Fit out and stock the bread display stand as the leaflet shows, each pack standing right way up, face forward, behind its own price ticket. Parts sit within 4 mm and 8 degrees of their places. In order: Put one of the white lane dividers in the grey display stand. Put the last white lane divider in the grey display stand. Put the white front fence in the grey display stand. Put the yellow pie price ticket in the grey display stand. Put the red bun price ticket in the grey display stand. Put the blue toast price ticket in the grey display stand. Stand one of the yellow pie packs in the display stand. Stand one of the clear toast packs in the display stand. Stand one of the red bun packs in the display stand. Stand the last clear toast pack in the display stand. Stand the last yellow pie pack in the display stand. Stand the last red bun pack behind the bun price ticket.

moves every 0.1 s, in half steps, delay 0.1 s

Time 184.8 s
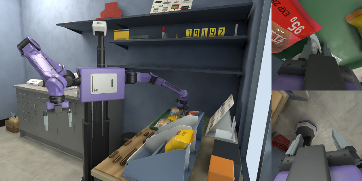C509 R402584449500600500412500452094e346485493 L609627635500600500405500468033e535537651

L504504502500500498490
L504504502500500498490
L502504500500500498490
L502504500500500500490
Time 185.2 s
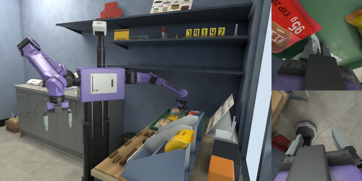C509 R402584449500600500412500452094e346485493 L610627635500600500405500468031e535537651

L502504502500500500490
L502504502500500500490
L502504502500500498490
hold
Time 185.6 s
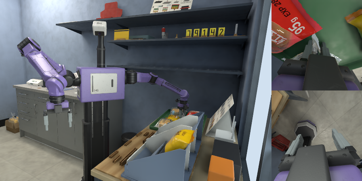C509 R402584449500600500412500452094e346485493 L610627635500600499405499468028e535537650

hold
hold
hold
hold
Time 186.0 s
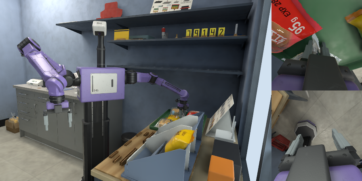C509 R402584449500600500412500452094e346485493 L610627635500600500405500468028e535537651

L502480502
L500456502
L500430502500500500490
L498416500500500500490
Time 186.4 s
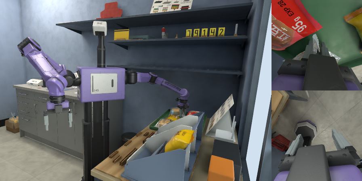C509 R403584449500600500412500452094e346485493 L610623635500600499405500468025e534537651

L498408498500500500490
L499408494502498500490
L498406484502494500490
L496404474502486502490e489482507
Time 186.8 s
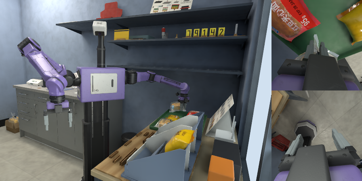C509 R403584449500600500412500452094e346485493 L610608635501600500405501467020e530533654

L494402459500480502490e496478502
L491400447500474502500e498476500
L490400437500470500500
L490402433500466500500
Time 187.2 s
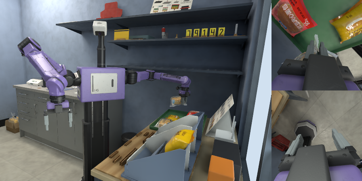C509 R403584449500600500412500452094e346485493 L609592628501600500410500457019e529530655

L490414439500470502500
L491430451500474502500
L495456467
L498478484
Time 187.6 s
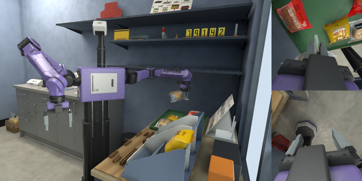C509 R403584449500600500412500452094e346485493 L607579619501600500418500442019e530525654

hold
hold
hold
hold
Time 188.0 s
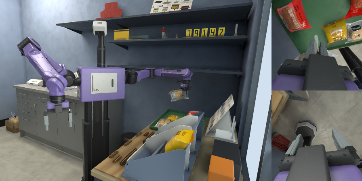C509 R403584449500600500412500452094e346485493 L607577618500600499419500441019e531524654

hold
hold
L500498498
hold
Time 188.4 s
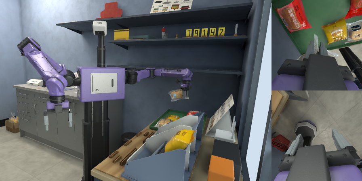C509 R403584449500600500412500452094e346485493 L607577617500600499419500441019e531524654

hold
hold
hold
hold
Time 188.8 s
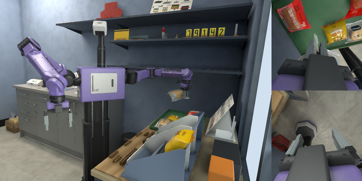C509 R403584449500600500412500452094e346485493 L607577617500600499419500441018e531524653

hold
hold
hold
hold
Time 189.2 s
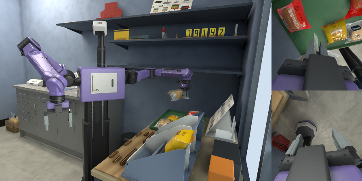C509 R403584449500600500412500452094e346485493 L607577617500600499419500441018e531524653

hold
hold
hold
hold
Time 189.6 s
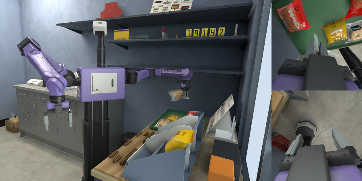C509 R403584449500600500412500452094e346485493 L607577617500600499419500441019e531524653

hold
hold
hold
hold
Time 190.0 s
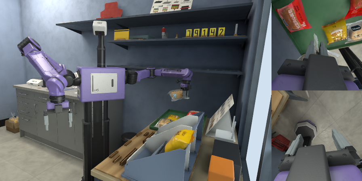C509 R403584449500600500412500452094e346485493 L607577617500600499419500441019e531524653

hold
hold
hold
hold
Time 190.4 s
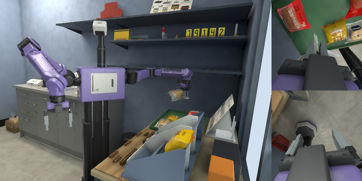C509 R403584449500600500412500452094e346485493 L607577617500600499419500441019e531524653

hold
hold
hold
hold
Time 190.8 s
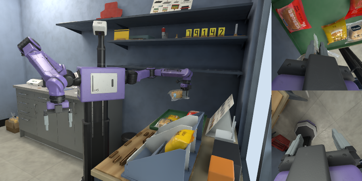C509 R403584449500600500412500452094e346485493 L607577617500600499419500441019e531524653

hold
L494492473500494500500
L489486445498488498500
L483476408494480495500
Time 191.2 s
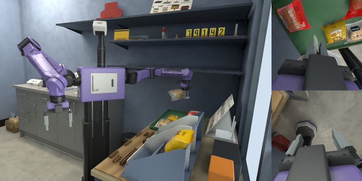C509 R403584449500600500412500452094e346485493 L607576615501600499420500440018e531524653

L477470385492474495500
L474466369490472495500
L473464365490470495500
L475464363489470493500
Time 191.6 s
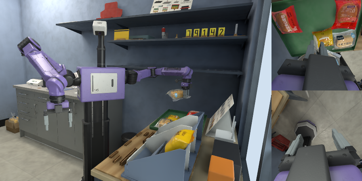C509 R403584449500600500412500453094e346485493 L603572597504600496430500429018e534522651

L475464363489470493500
L475464363489470493500
L473464363490470495500
L473464365490470495500
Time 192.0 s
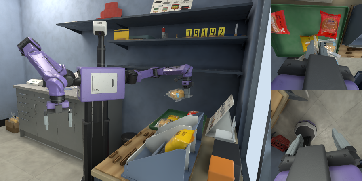C509 R403584449500600500412500452094e346485493 L599566575509599491443498418018e540522645

L473466365489470493500
L473466365489470493500
L473464365487470491500
L467462364483470490500
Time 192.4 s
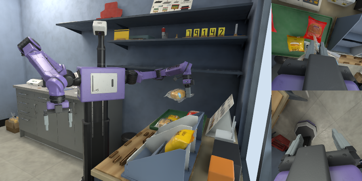C509 R403584449500600500412500452094e346485493 L594560553515598488457495410018e548526634

L462462366479470488500
Re500500500 L456462367473470483500e529516426
L452460369470472481500
L448460371466472479500
